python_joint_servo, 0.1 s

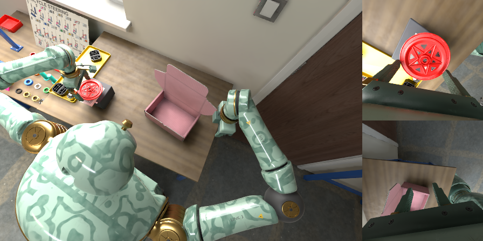R joints 133 45 -96 105 -110 122 -101, 497 -213 1008, -1 -1 -100, -88 -47 2, 50. L joints 115 96 -88 133 139 -123 19, 357 405 899, -1 1 -100, -88 -48 0, 109. Torso joints 184. Base. Camera 191 -155 1641, 36 12 -93, 53 -84 10
right.servo_j([2.322, 0.792, -1.676, 1.832, -1.926, 2.137, -1.754])
right.gripper.move(0.050)
left.servo_j([2.014, 1.674, -1.541, 2.326, 2.432, -2.149, 0.339])
left.gripper.move(0.109)
torso.move(0.184)
base.move(0.000, 0.000, 0.000)

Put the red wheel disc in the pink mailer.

left.servo_j([1.979, 1.514, -1.516, 2.363, 2.422, -2.092, 0.609])
left.gripper.move(0.106)
